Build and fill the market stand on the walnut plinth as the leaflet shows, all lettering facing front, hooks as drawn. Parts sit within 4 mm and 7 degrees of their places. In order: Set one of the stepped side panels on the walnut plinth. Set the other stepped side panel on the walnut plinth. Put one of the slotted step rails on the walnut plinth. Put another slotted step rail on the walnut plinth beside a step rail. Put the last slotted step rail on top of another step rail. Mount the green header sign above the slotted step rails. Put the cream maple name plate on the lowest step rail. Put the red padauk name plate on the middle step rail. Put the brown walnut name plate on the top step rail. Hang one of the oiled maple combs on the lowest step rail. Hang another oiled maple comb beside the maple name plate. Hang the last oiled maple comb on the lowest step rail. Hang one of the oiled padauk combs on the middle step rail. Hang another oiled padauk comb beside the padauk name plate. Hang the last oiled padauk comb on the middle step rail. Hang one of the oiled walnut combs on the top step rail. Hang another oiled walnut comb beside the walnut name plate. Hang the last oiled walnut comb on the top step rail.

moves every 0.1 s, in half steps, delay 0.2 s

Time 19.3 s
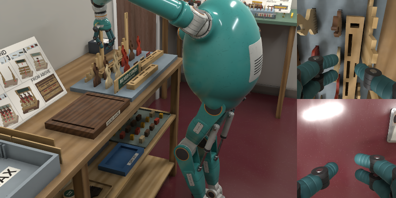C526 R632775775500600501446501416021t500480646i512518646m488518646e656649795 L442638696506599513408500539021t500519646i512481647m488481647e475558629

L459520510
L476520505
L490512502
L496504502501500502500
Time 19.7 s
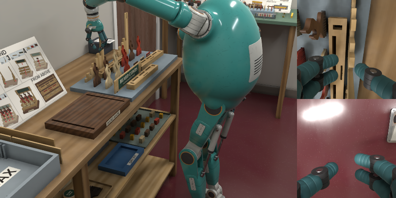C526 R632775775500600501446501416021t500480646i512518646m488518646e656649795 L433641699506599512408501539021t500520646i512481647m488481647e472562635

hold
L500500500
hold
hold
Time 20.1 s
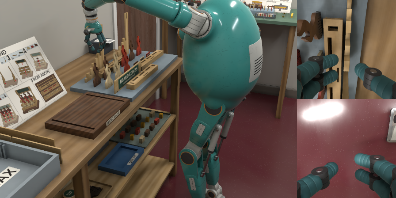C526 R632775775500600501446501416021t500480646i512518646m488518646e656649795 L432642699505599513408500539021t500520646i512481647m488481647e472563635

hold
L500502500
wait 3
L501514502503502501500
L499530503
